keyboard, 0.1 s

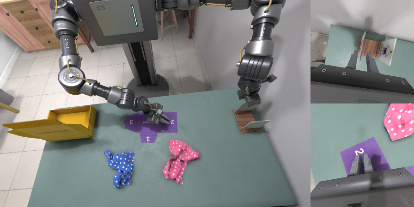R -21 788 300, 62 77 -16, -25 0 -97, 12. L 385 668 338, 38 93 2, 5 0 -100, 26. Camera 813, -10 88 46, 99 11 0

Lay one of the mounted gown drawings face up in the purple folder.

R> r3 L> d4 f8
